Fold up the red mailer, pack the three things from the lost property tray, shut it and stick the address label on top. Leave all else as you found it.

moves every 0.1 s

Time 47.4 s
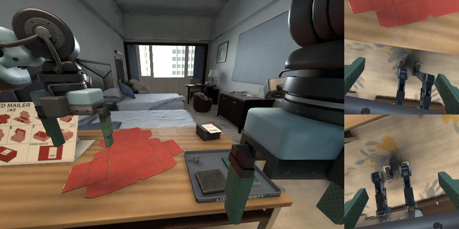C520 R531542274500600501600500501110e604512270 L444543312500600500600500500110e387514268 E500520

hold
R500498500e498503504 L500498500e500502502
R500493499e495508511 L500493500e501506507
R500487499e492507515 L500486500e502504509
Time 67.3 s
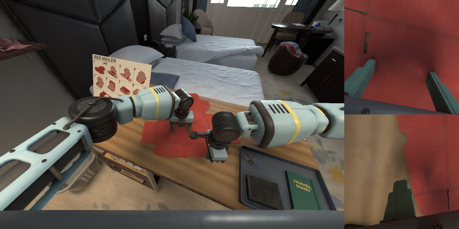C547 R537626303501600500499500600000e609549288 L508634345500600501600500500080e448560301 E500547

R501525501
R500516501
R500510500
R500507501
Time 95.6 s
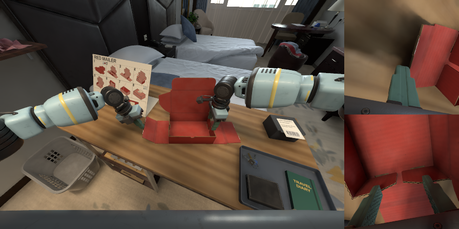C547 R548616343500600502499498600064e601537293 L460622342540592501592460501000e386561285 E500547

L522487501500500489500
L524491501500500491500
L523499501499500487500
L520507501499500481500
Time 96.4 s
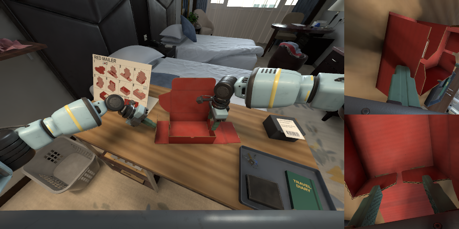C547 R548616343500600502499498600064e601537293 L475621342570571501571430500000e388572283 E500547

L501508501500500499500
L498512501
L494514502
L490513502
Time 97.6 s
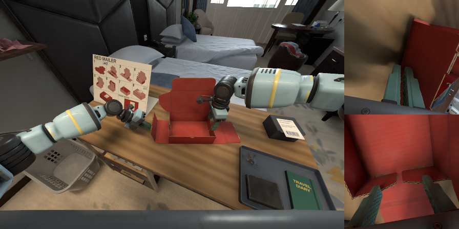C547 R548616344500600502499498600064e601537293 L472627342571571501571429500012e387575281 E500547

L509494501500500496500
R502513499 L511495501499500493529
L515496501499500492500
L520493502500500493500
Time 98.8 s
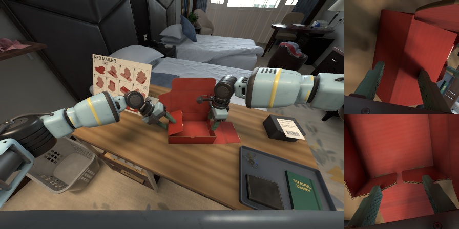C547 R548616343500600502499498600064e601537293 L495618342563578501578437501054e402567293 E500547

L507508501499500533500
L505511502499500537496
L502513502500500536500e561473516
L500515502500500531489e557482509
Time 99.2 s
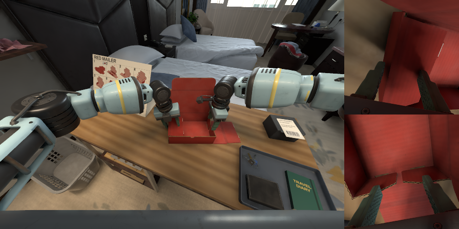C547 R548616343500600502499498600064e601537293 L498620342523597500597477501052e424554302 E500547

L497517502500500519500
L495521502500500507493
L495523501
L496522501499500500495
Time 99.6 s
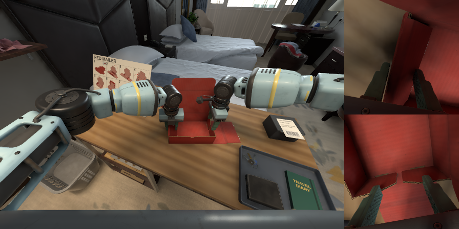C547 R548616344500600502499498600064e601537293 L496628343500600501600500501038e433555303 E500547

L497515501
L497507501500500500494
L497502501
L496500501499500501490
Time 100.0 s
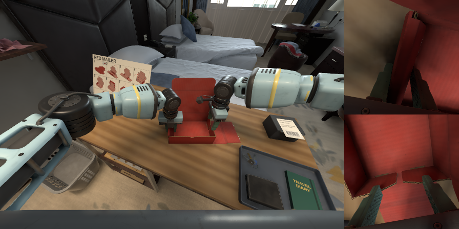C547 R548616344500600502498498600064e601537293 L496631342501600501600499501029e432557302 E500547

L495499501
L495499501499499501490
L494499501499499501490
L495499501499500501490
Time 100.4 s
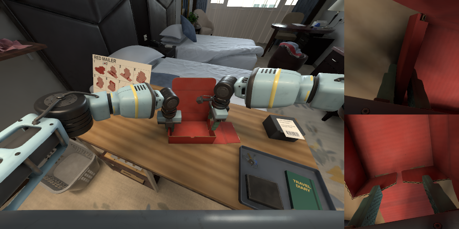C547 R548616344500600502498498600064e601537293 L494631342501600501600498501016e430556302 E500547

L495499501
L496500501500499501497
L496501501500499501500
L497502502
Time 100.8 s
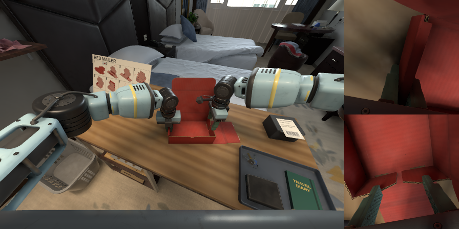C547 R547616343500600502498498600064e601537293 L493631342501600501600499501010e429556302 E500547

L497504502
L497507502
L497509502
L497513502
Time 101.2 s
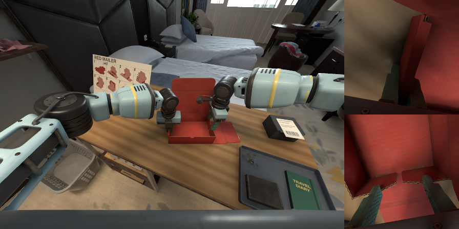C547 R548616344500600502498498600064e601537293 L493631343500600501600500501009e430557303 E500547

L498515502
L498515502
L498514502
hold
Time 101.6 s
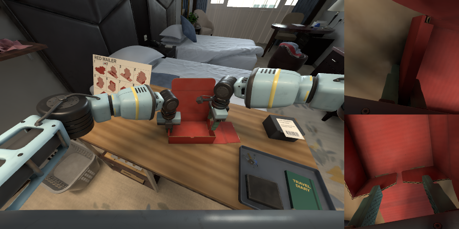C547 R548616344500600502498498600064e601537294 L493633343500600502600500501009e431558303 E500547

L498510501
hold
R503512499498500499511
R503507499
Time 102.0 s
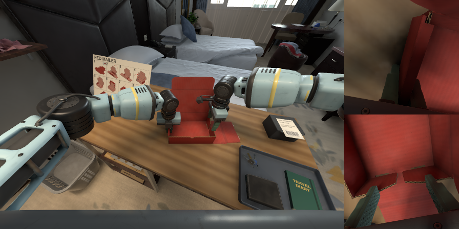C547 R548616344500600502498498600073e601537294 L493633343500600501600500501009e431558302 E500547

R503502500
R502490500
R502479502499502500460
R512481501500511500460e509488493
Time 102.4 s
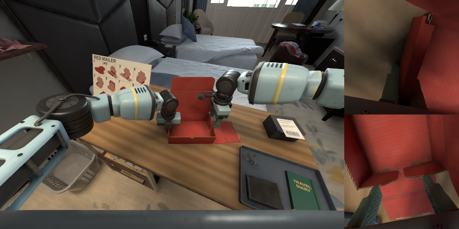C547 R549610343500600501501499600058e602535292 L493633342500600501600500501009e430558302 E500547

R523491499500521500460e514490490
R528497499499525500460
R528499500499526500464
R527503500500526500500
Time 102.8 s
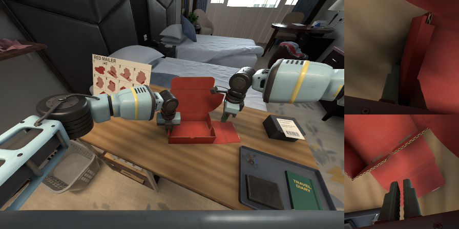C547 R561608342500600500539500592000e608532287 L493633342500600501600500501009e430558302 E500547

R525505500500526500500
R523509500500526500500
R523512501500526500500e510502492
R522514501500525499500e507501494
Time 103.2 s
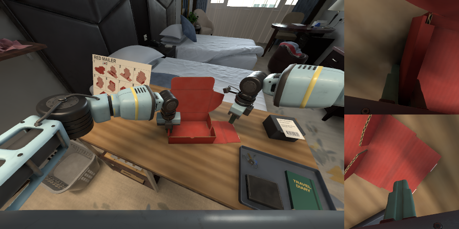C547 R572612342500600500572500570000e614534283 L493633342500600501600500501009e430558302 E500547

R521515501500525499500
R520517501500525500500
R521517501500526500500
R521516501500526500500
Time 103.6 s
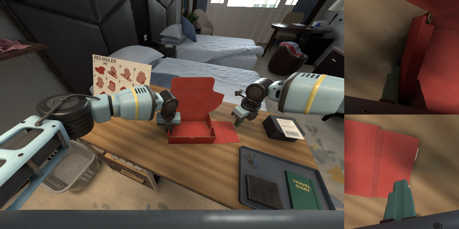C547 R581619342500600500593500537000e617537281 L493634343500600501600500501009e430558302 E500547

R520516501500525500500e505504496
R519517501500525500500
R516518501500522500500
R511522501500513499500
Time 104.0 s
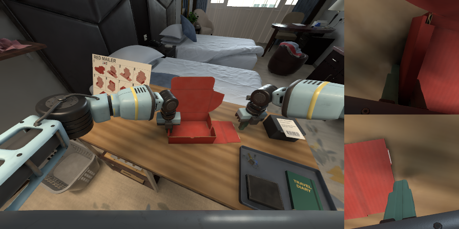C547 R588625342500600500600500505000e619539279 L493633342500600501600500501009e430558302 E500547

R505524501
R501519500500500500500
R500512501
R500506501
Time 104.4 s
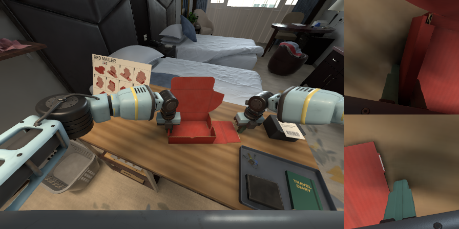C547 R589633342500600500600500501000e619543281 L493633342500600501600500501009e430558302 E500547

hold
hold
R493502503
R487501504499499500500
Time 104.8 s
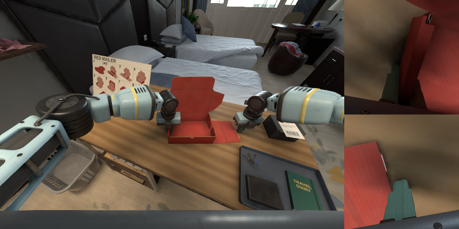C547 R588633343500600500600500501000e618543281 L493633342500600501600500501009e430558302 E500547

R489501503
R495500502
R496497501500499503500
R496493501500499505500e504497496
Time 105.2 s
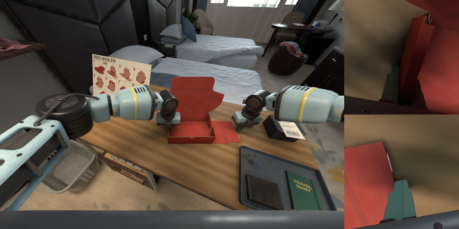C547 R587632343499600499600501502000e617543281 L493633342500600501600500501009e430558302 E500547

R496491501500500508500e506496494
R495489501500500511500
R494487501500500514500
R492485501500500516500
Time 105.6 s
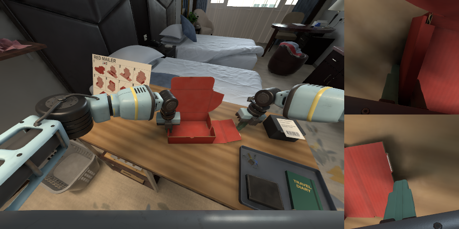C547 R585626343482598500598518501000e621543278 L493633342500600501600500501009e430558302 E500547

R490484500499500518500
R488484500499499519500
R485485501500499517500
R482485501500500515500
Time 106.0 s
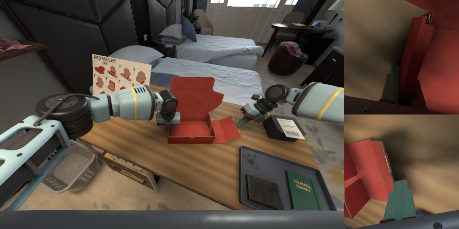C547 R581619343458591499591542502000e625546274 L492633342500600501600500501009e430558302 E500547

R478487501500500511500
R477491500500500508500e499499501
R478500500500500513500
R481507500500500519500
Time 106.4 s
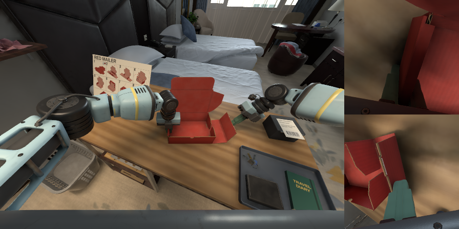C547 R572617343443582499582557501000e625548274 L493634343500600501600500501009e430558302 E500547

R482510500499500518500
R481507500499500514500
R486505500500500508500
R494506500
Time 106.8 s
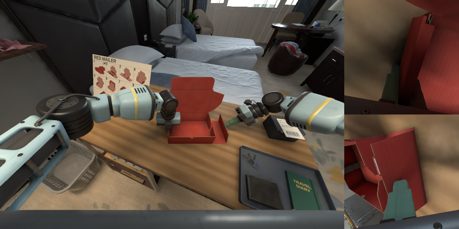C547 R566619343430571499571570501000e624555274 L493634343500600501600500501009e430558302 E500547

R499508500
R502511501
R507513501
R511513501
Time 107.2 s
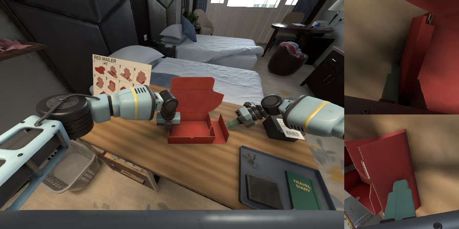C547 R568624343429571499571571501000e624557274 L493634343500600501600500501009e430558302 E500547

R512513501
R510512501
R507513501e497503503
R504510501
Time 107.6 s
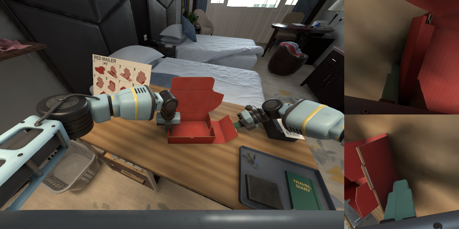C547 R572629343429571499571571501000e623559274 L493634343500600501600500501009e430558302 E500547

R497498501
R492488501500500500513
R491486501
R493491501500500500534
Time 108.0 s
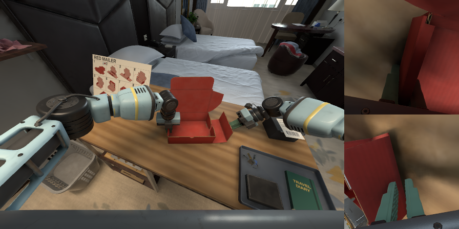C547 R569625343429571499571571501020e624558274 L493634343500600501600500501009e430558302 E500547

R492494501499500504500
R489496501499500508528
R484496501500500508500
R480494501500500506500
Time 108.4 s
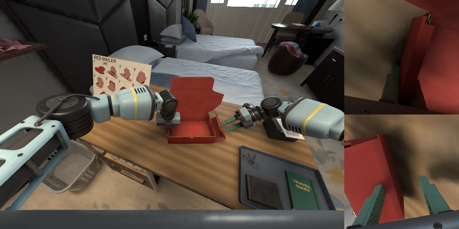C547 R564622343423564499564577501055e623559274 L493634343500600501600500501009e430558302 E500547

R478492501
R477492500500500498493
R475492500500500494500
R475493500500499493500
